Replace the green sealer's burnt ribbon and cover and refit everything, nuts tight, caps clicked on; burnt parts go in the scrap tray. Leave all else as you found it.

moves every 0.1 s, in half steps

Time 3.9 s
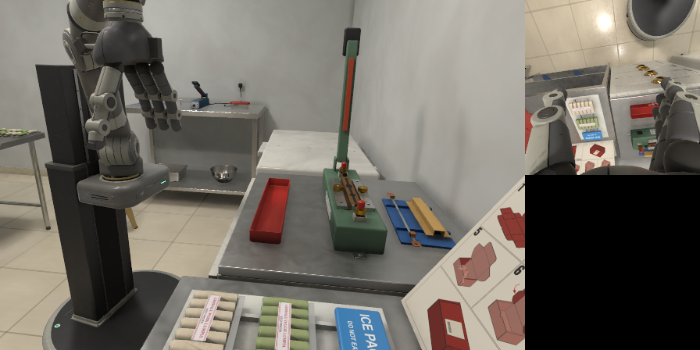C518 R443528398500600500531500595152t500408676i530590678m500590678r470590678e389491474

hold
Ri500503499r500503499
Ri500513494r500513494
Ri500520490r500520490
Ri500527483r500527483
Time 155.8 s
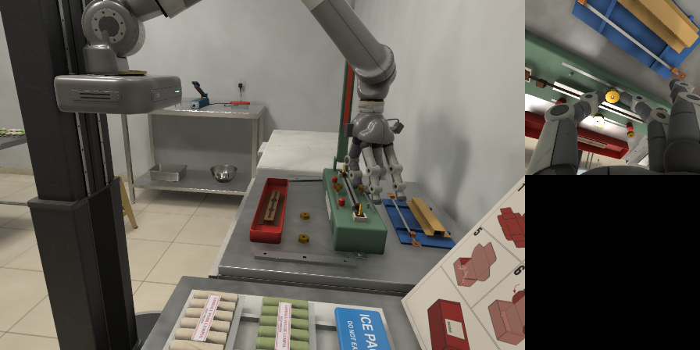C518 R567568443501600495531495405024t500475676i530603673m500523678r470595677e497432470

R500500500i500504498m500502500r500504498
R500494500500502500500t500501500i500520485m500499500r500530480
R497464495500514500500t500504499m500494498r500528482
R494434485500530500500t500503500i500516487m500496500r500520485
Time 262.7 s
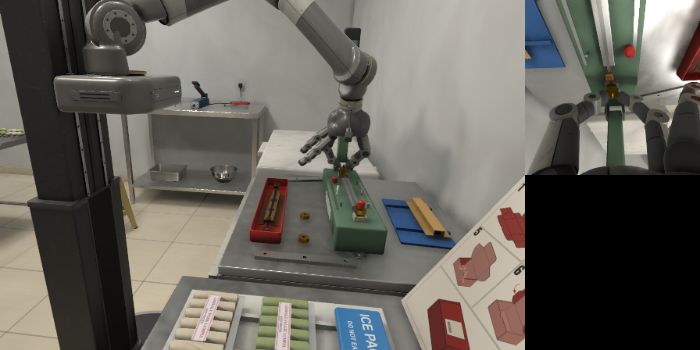C518 R563565480512595529407500537013t500481676i530619662m500518678r470624657e491439500

R495504503498608501500t500498501i500503497
R495506503498600501500t500497501m500499500
R496500502499572498500t500494501i500503497m500503500
R497492499499532498500t500497501i500506494m500500499
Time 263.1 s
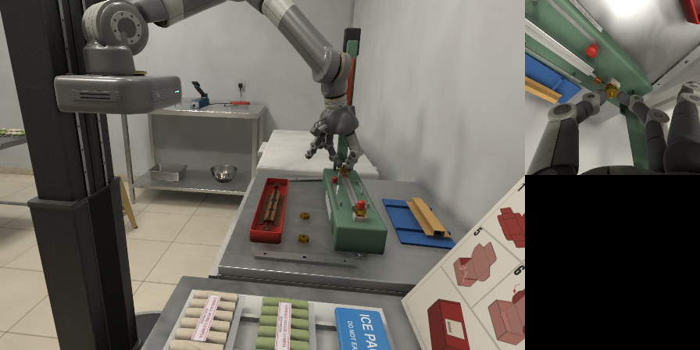C518 R563565481526595517446500584018t500478676i530618663m500519678r470624657e482440515

R500490496500484500500t500499500m500499500
R502494495500440500500t500502499
R503498494500416500500t500503499
R504498495500402500500
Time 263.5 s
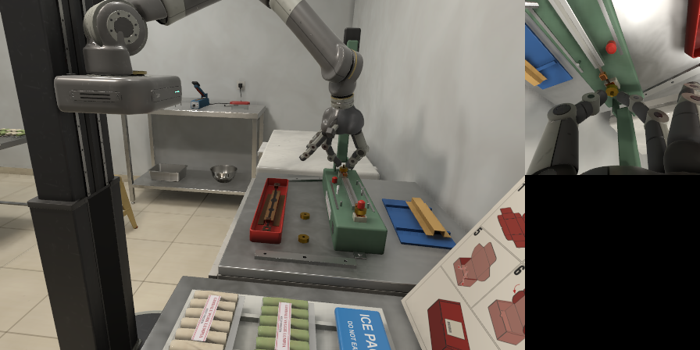C518 R563564480516595526413501549015t500479676i530619662m500517678r470624657e486437506

R505500497501390502500t500502500
R506500499501384502500
R508500498500384500500e539530450
R506500499500386500500
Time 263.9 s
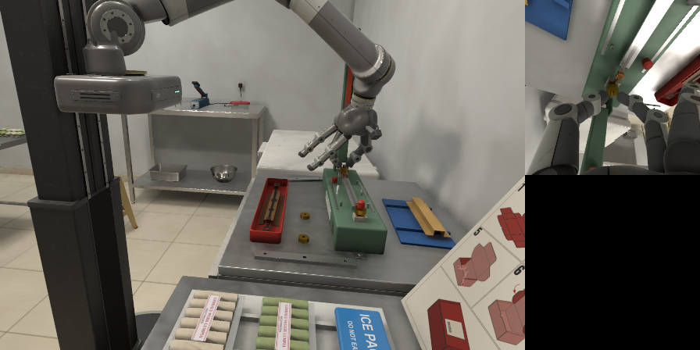C518 R564564480493595530403500474014t500480676i530619662m500517678r470624656e495440492

R504502503500394500500
R503508501500436500500
R499514498501486502500
R496510497500546500500
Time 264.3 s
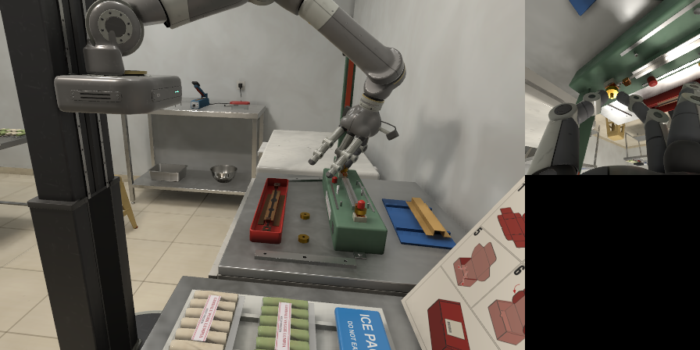C518 R564565480480595524424500435013t500481676i530619662m500517678r470624656e499446488

R495506498500594500500
R493504499500616500500
R493504499500620500500
R492504502500620500500m500499500e457482568
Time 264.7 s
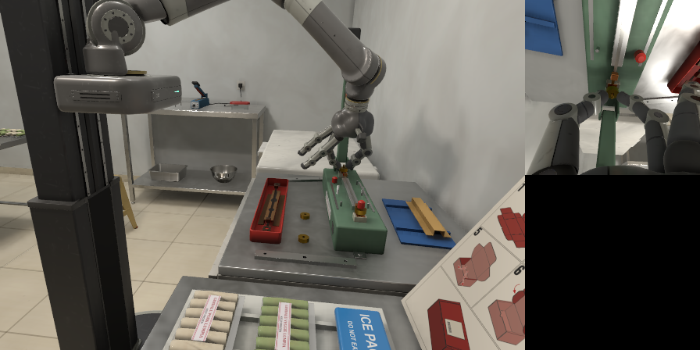C518 R563565480501595531400500503014t500481676i530619662m500518678r470624656e494439495

R492504502498616501500
R495504503498608501500
R495504503500600500500t500501500
R496500502499576498500t500496500m500503500
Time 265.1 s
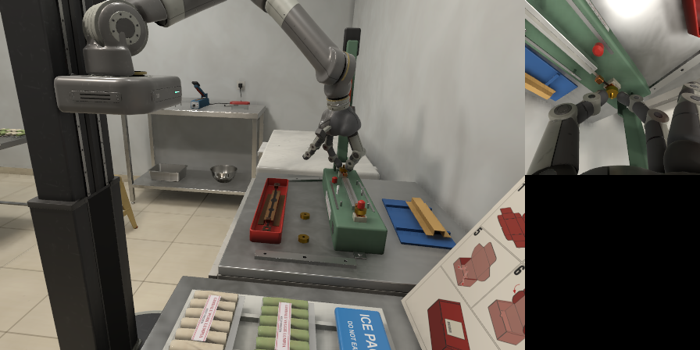C518 R563565480524595519439499579014t500480676i530619662m500518678r470624656e484439511

R498492501497536499500m500504500
R499490498498488501500t500501500m500499500
R501494493500442500500t500505499i500505495m500493498r500499501
R504498491500414500500t500508498i500502498m500489497r500497503
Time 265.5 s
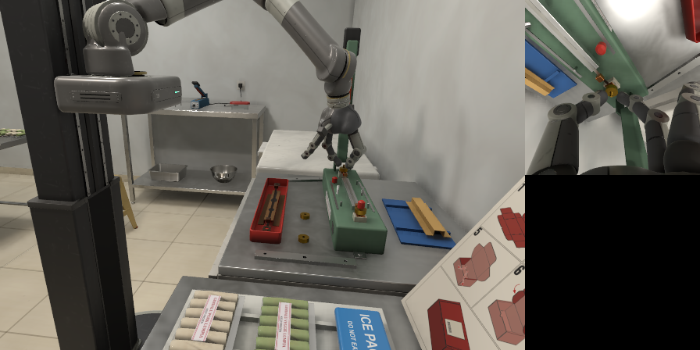C518 R563564480520595523424501565012t500480676i530619662m500516677r470624657e484437510

R506498494500400500500t500501500i500506495m500499500r500501500
R506500499501390502500i500505496m500503501r500501499
R506500499501384502500t500498501r500501499
R505500497501384502500i500503497e540528447
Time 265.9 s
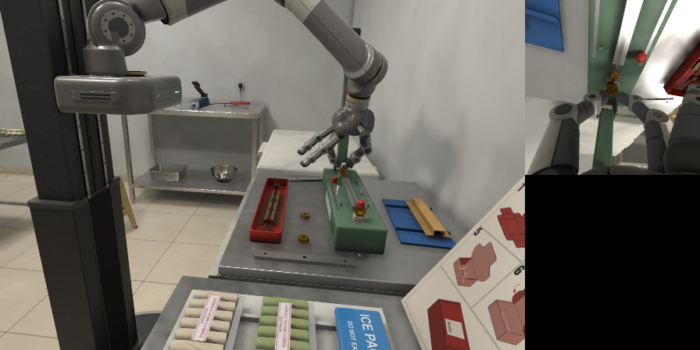C518 R563564480499595530400500497012t500481676i530623659m500516678r470624657e493439494

R506500499503386501500
R505502502502394499500i500502498
R503508501500434500500i500504496
R500512500500486500500
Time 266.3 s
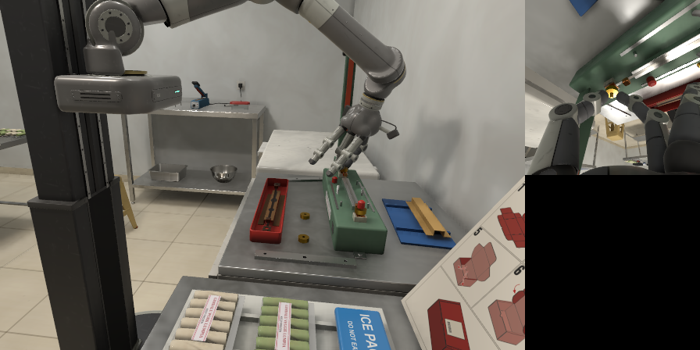C518 R564565480479595522428500431013t500481676i530622660m500517678r470625657e499445488

R496510500500548500500i500504496
R493506499500594500500i500504496
R493504499500614500500e472472540
R493504499500620500500i500503497
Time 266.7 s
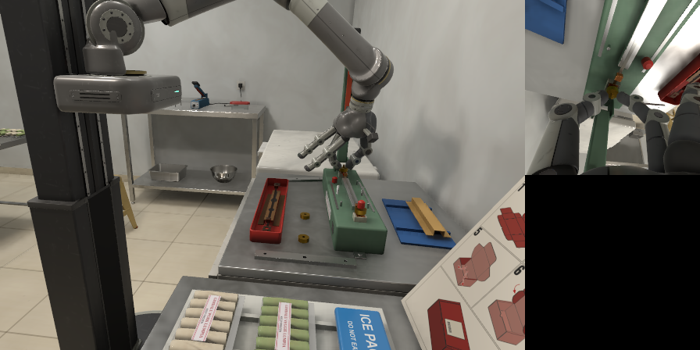C518 R563565480498595531400500492014t500481676i530622660m500518678r470625657e496441492

R494504501500620500500
R492504502500616500500
R494504501498608501500
R495504503498600501500m500499501e453514582
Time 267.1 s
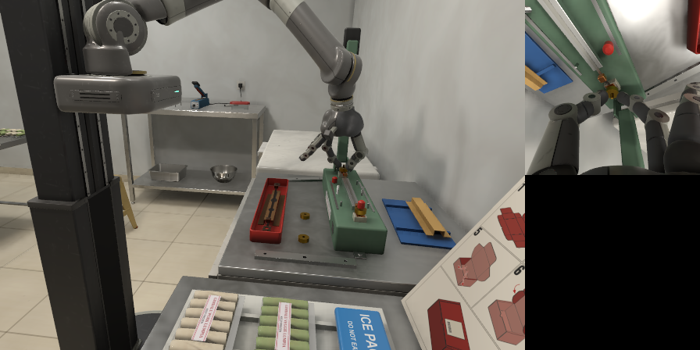C518 R563566480521595523427500569014t500481676i530621660m500518678r470625657e487437506

R496500502500576500500t500495500i500503497m500503501
R498492501499536498500m500504500
R499490498t500495500
R500492496500502500500t500498500i500503497m500501500
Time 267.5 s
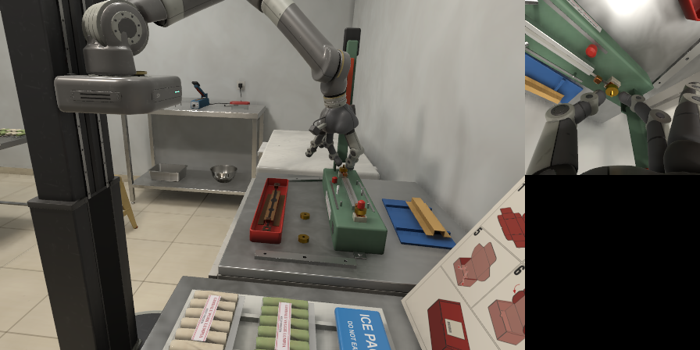C518 R563564480526595517446500584022t500476676i530620661m500521678r470625657e481438515

Rt500501500
Ri500503497
Ri500503497
R500500500500480500500i500506495m500498499
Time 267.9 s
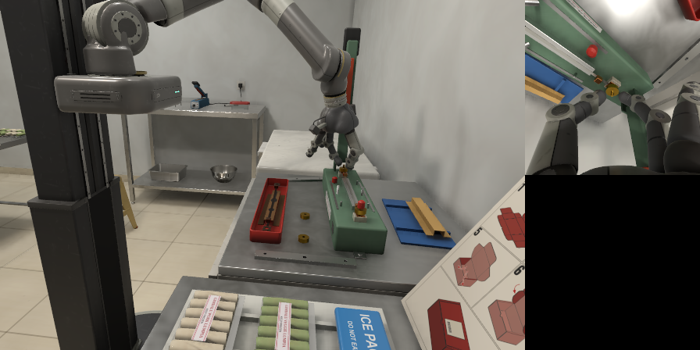C518 R563564480526595517445500583021t500477676i530618663m500521678r470625657e481438514

R501500497500442500500t500504499i500505496m500493498r500498502
R503500494500414500500t500503500i500506495m500496500r500500501
R506500494500398500500t500503499i500502498m500496499r500499501
R505500497500388500500t500507498i500498502m500490497r500495504
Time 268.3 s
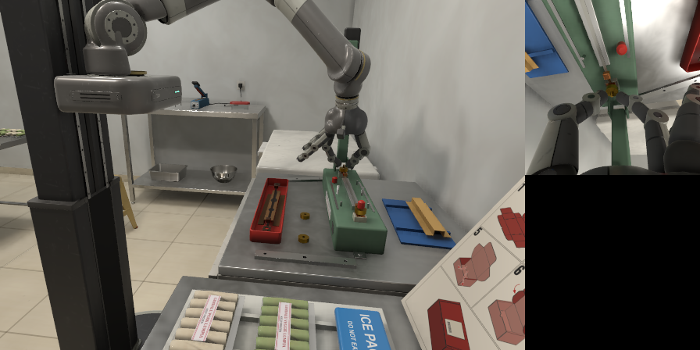C518 R563564480510595529405501530012t500480675i530622659m500515677r470623659e489436501

R506498499501384502500t500501500i500501499m500498500r500500499
R506500499501384502500t500504499i500500499m500494498r500501499
R506500499500386500500t500498501i500503497m500506502r500509492
R505502502500394500500
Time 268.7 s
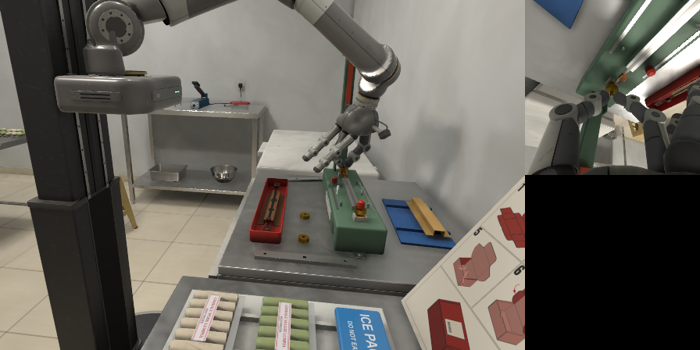C518 R564564480484595525416500445008t500482675i530623658m500513677r470621660e497441489

R503508501500434500500r500505496
R500514500500486500500r500502498
R496510497500548500500e494496514
R494506497500596500500e481480528
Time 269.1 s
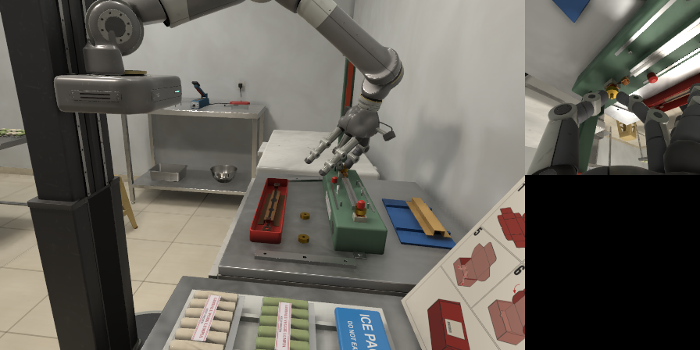C518 R564565480482595525419500442012t500481675i530624657m500516678r470624657e499444488

R493506499500616500500
R491504500500618500500t500500501
R492504502500618500500
R495506503500618500500
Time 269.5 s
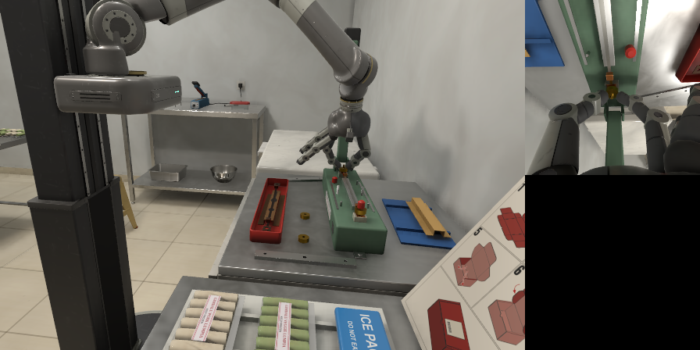C518 R563566480508595530403500525013t500481676i530624657m500517678r470625657e491438498

R495506503500610500500
R495504503498600501500m500500501e453512582
R496500502498574501500t500495500m500505501
R498492501499536498500
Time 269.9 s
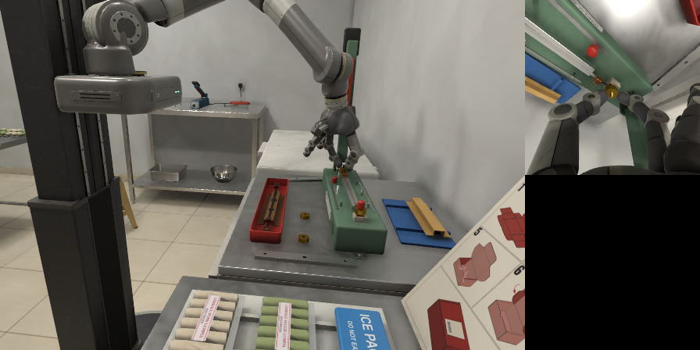C518 R563565481525595518443500582016t500480676i530624657m500519679r470625657e482438513

R500490496499490498500t500499500m500499500
R502494495500442500500t500502500
R502498495500414500500t500503500m500496499
R506500494500400500500t500503500
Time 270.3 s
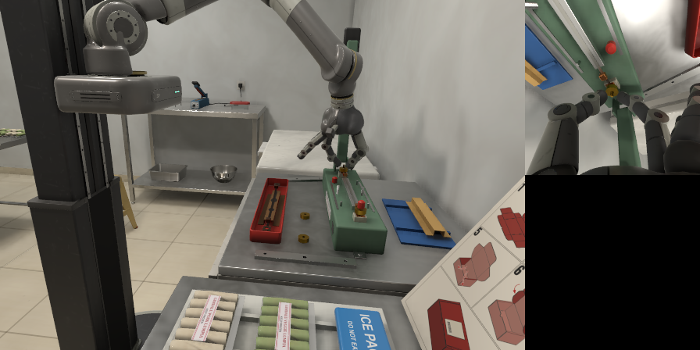C518 R563564480518595525418501558016t500479676i530624657m500518678r470625657e486436505

R505500497501390502500
R505498497501384502500
R508500498501384502500
R507500501500386500500
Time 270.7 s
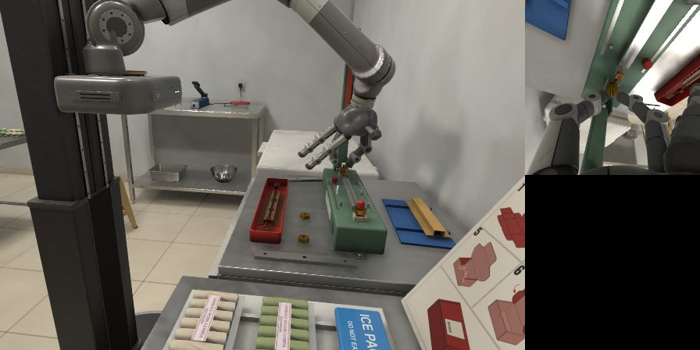C518 R563564480492595530403500475013t500481676i530624657m500517678r470625657e496440490

R505502502500394500500
R501508502500434500500
R500514500500486500500
R496510497500548500500e493494513
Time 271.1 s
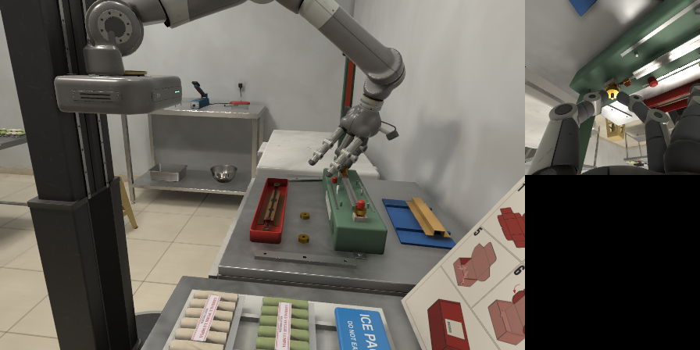C518 R564566480480595523424500435013t500481676i530624657m500517678r470625657e499445487

R494504497500594500500e482478526
R492506498500614500500
R493506499500620500500
R491504500500620500500m500500501
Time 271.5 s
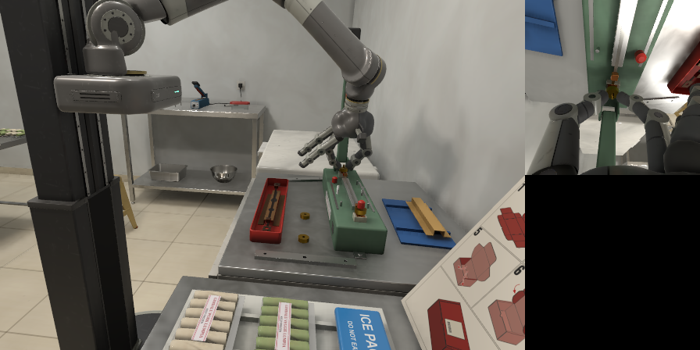C518 R563566480504595531401500514013t500481676i530624657m500517678r470625657e494439494

R492504502500618500500
R495506503498608501500e453500582
R495504503498600501500m500499500
R496500502499574498500t500496499m500504500
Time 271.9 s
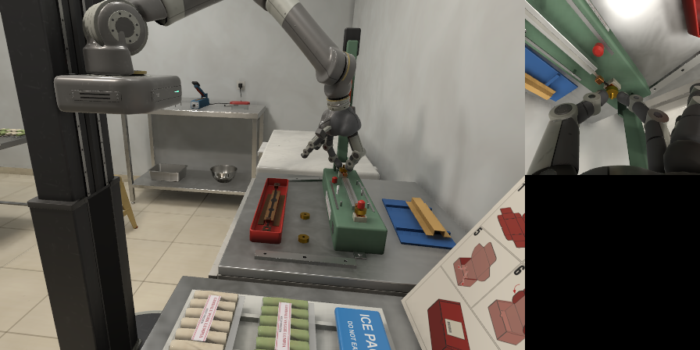C518 R563566480524595519439500579014t500480676i530624657m500518678r470625657e484438510

R498492501499536498500t500495499
R501490497500490500500t500500499m500499500
R502492495500444500500t500503500
R503498494500414500500
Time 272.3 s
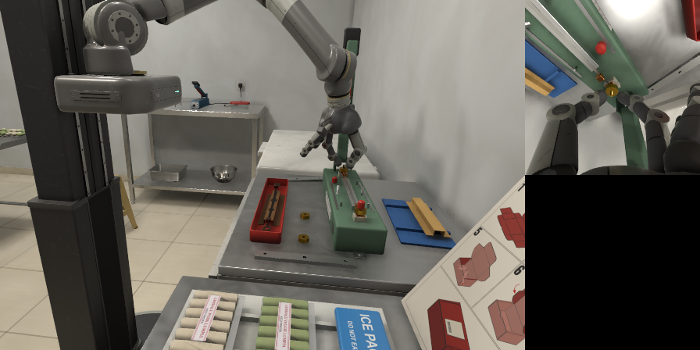C518 R563564480520595523424500566016t500479675i530624657m500518678r470625657e484436509

R504500495500398500500
R505500497500388500500
R505498497501384502500
R506500499501384502500
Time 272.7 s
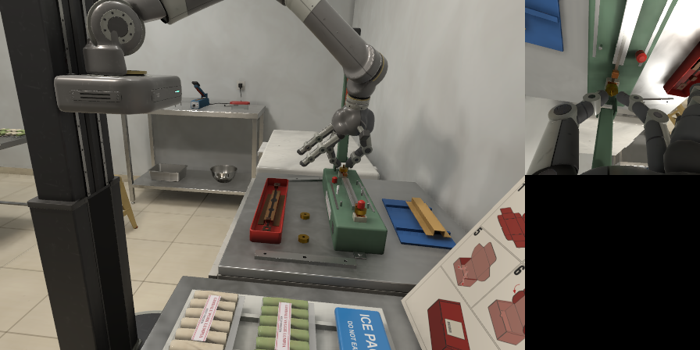C518 R563564480496595530401500485013t500481675i530624657m500517678r470625657e494438493

R506502499500386500500
R505502502500394500500e524536478
R503508501500436500500
R500514500500486500500
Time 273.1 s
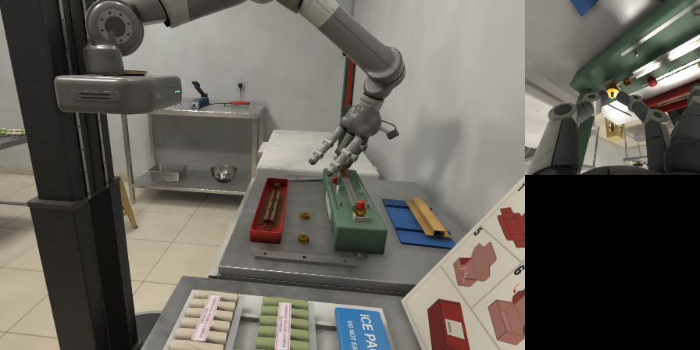C518 R564565480479595522428500431013t500481675i530624657m500517678r470625657e499445487

R496510497500548500500
R495504498500596500500
R493504499500614500500
R491504500500618500500t500500501
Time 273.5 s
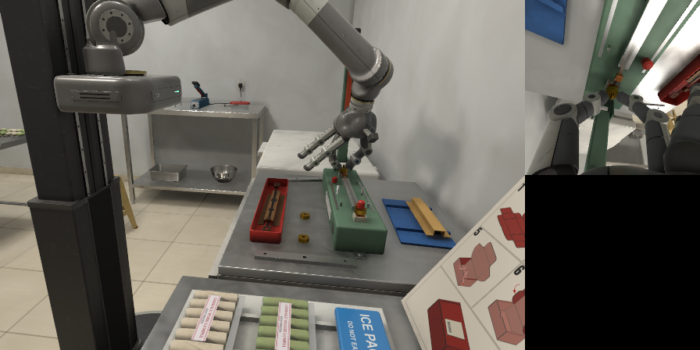C518 R563566480497595531400500492014t500481675i530624657m500517678r470625657e496440491

R492504502500620500500
R494504501500618500500e455488576
R495504503500608500500m500499500
R495504503498600501500t500501500
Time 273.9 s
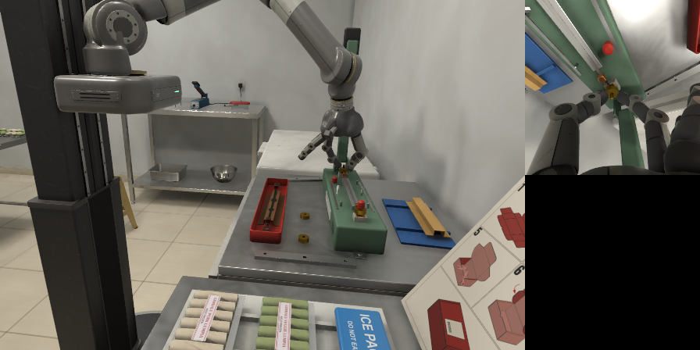C518 R563566480521595523427499569014t500480676i530624657m500518678r470625657e487437505

R496500502498576501500t500496500m500503500
R498492501499536498500m500504500
R499490498t500496500
hold
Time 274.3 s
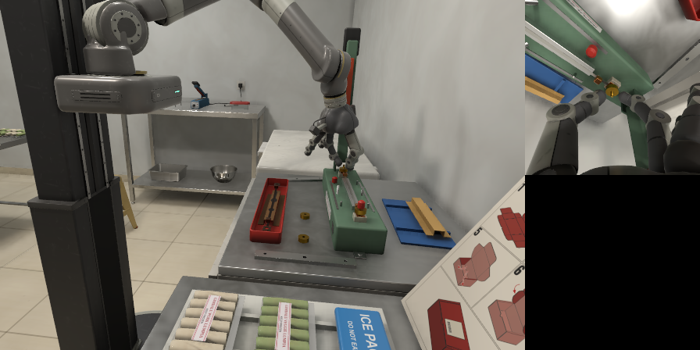C518 R563564480526595517447500585022t500476676i530624657m500521678r470625657e481437513

Rt500500499
Rt500501500m500499500
Rm500499500
R501500497500480500500t500501500m500497499
